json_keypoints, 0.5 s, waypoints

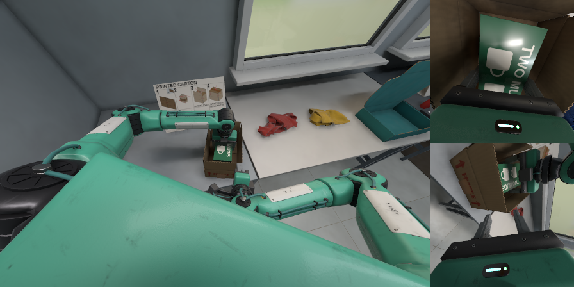R 366 19 1018, 78 21 -59, 57 15 81, 50. L 514 129 926, 0 -1 -100, 26 -96 1, 88. Base. Camera 122 26 1565, 52 20 -83, 36 -93 0
{"right": {"points": [271.8, -5.6, 1088.8, 345.9, 14.2, 989.9, 385.8, 24.7, 1047.1]}, "left": {"points": [514.3, 129.7, 1045.5, 528.3, 76.8, 925.8, 499.8, 180.8, 925.2]}, "base": [0.0, 0.0, 0.000]}

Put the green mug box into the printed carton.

{"right": {"points": [271.8, -5.5, 1088.9, 345.8, 14.3, 990.1, 385.7, 24.8, 1047.2]}, "left": {"points": [512.9, 129.0, 988.9, 530.3, 67.6, 869.4, 497.0, 188.9, 868.5]}}
